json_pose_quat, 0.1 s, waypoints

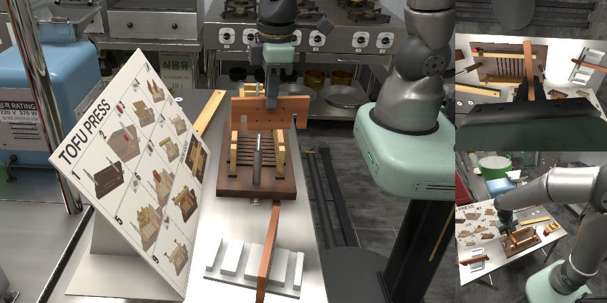R 391 183 201, -1 0 -100, -13 99 1, 11. Camera 443 861 522, 4 -83 -55, -100 -5 1
{"arm": {"position": [0.391, 0.183, 0.201], "rotation": [0.003, 0.066, -0.998, -0.003], "gripper": 0.011}}

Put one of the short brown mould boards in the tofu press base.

{"arm": {"position": [0.409, 0.170, 0.168], "rotation": [0.004, 0.003, -1.000, -0.003], "gripper": 0.000}}
